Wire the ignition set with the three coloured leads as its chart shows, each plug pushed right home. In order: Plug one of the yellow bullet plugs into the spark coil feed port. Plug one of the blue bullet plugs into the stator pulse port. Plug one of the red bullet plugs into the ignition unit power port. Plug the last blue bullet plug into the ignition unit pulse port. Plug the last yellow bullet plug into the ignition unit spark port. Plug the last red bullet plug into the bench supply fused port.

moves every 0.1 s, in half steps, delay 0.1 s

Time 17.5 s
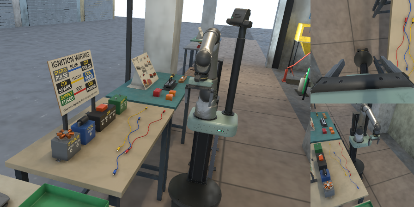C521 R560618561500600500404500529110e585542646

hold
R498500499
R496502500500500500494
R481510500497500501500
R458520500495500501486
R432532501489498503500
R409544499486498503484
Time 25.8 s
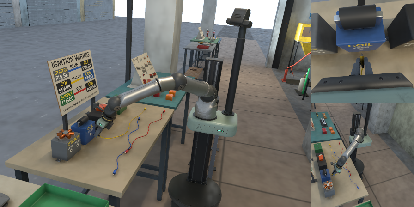C521 R428676571455588513528500596011e535599596

hold
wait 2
R497500501
R493500503501500498500
R490500505
R490500505499502497500
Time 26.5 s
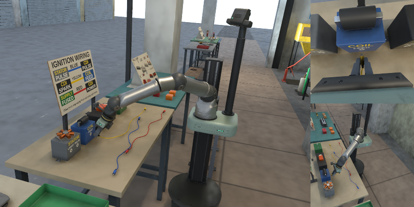C521 R427676571455588513528500596011e534600597

R491500504
R491500504
R491500504
R491500504
R490500505
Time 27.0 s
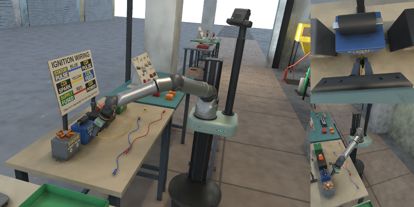C521 R425676572456589514529500596011e531602598

R487500506
R484500507
R483500509
R482500510
R482500510
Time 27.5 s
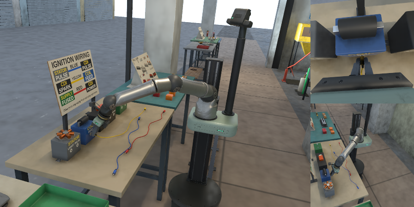C521 R423676573457589513529500596011e529604600

R481500512
R497502501500500500500
R499500502501500503500
hold
hold
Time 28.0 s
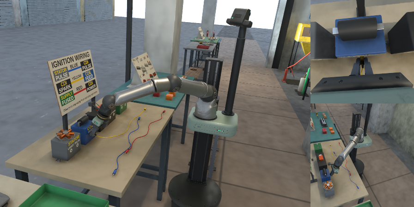C521 R423676573457590513529500596011e529604600

hold
hold
R498500503502500501516
R498500503501500503500
hold
R500500500
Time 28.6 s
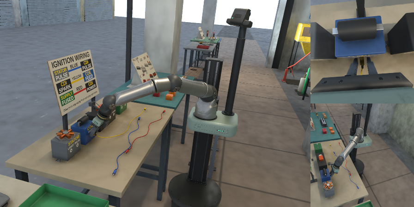C521 R422676573456589513529500596027e529603600

hold
hold
R502498501
R505490499
R510478495502496501500
R519464484501488503500
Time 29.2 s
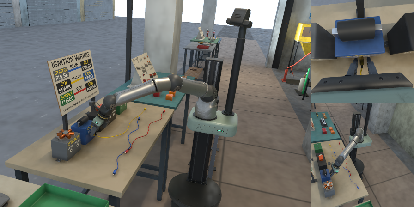C521 R423675573456589513529500596027e530602599

R528454473499476502504
R536456459499464502500
R537466445498456503500
R541478431498450503500
R543488428498448503500
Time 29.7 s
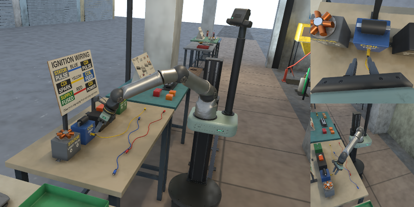C521 R431665564452588500502501600031e538589600

R542496425498450503500
R543502423498450503505
R542506422498448503500
R541508424498448503497
R541510424498448503500
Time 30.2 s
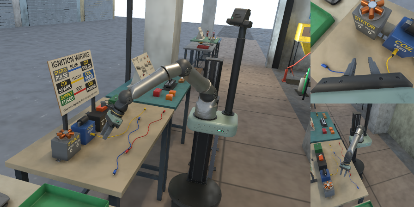C521 R443664543455586475454502589036e540582604

R542512422496448502500
R539516423496448502500
R538520425498448503500
R538524425498448503500
R537524427498448503500
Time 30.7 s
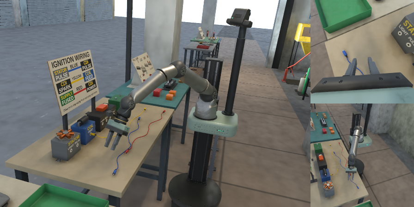C521 R454668522470584455417501556034e533586607

R532526431498452503500
R527530435496456502500
R519528449497466501500
R509522466499480502500
R506512478499490502500
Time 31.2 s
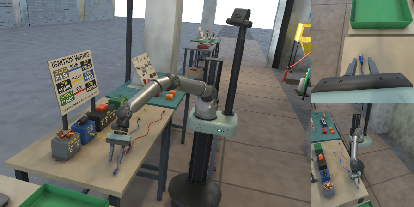C521 R462675504489583445402499517034e526604603

R503506490
R501504498
hold
hold
hold
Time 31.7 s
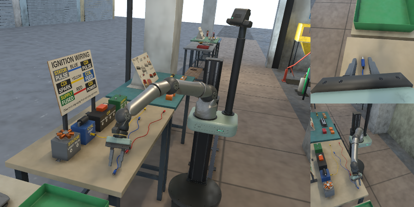C521 R463677502491582444401498513034e525608602

R500502500500500500503
R501508503498500499495
R500524504
R499536506499500497500
R500534504
R500524504
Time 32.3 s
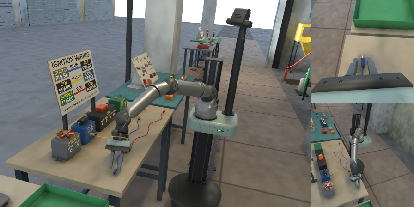C521 R463682502492582443401500513029e524610602

R501514503
hold
R498500499
R500500500500500500471
hold
